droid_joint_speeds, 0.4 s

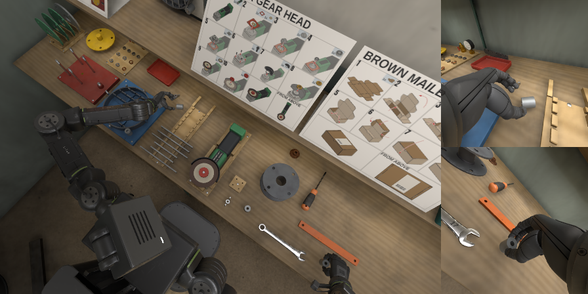R joints 119 121 -107 108 89 -66 -17, 331 -552 59, 0 0 -100, 100 8 0, 17, tips 13 24 104, 21 54 105, 5 53 105, -8 36 47, -18 35 42. L joints 101 80 -116 119 37 -45 120, 539 334 50, 41 -45 -79, -74 -67 0, 40, tips 12 -13 104, 20 -66 106, 5 -65 105, -8 -33 55, -18 -33 50. Torso joints 612. Base. Camera 190 -158 1013, 29 18 -94, 57 -82 2

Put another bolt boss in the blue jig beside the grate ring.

[0.00, 0.00, 0.00, 0.00, 0.00, 0.00, 0.00, 0.97, 0.000, 0.000, 0.000, 0.000, 0.000, 0.000, 0.000, 0.000, 0.000, 0.000, 0.000, 0.000, 0.000, 0.000, 0.000, -0.03, -0.05, -0.08, -0.29, 0.38, 0.57, -0.67, 0.51, 0.000, 0.000, 0.000, 0.000, 0.000, 0.000, 0.000, 0.000, 0.000, 0.000, 0.000, 0.000, 0.000, 0.000, 0.000, 0.000, 0.000, 0.000, 0.000]
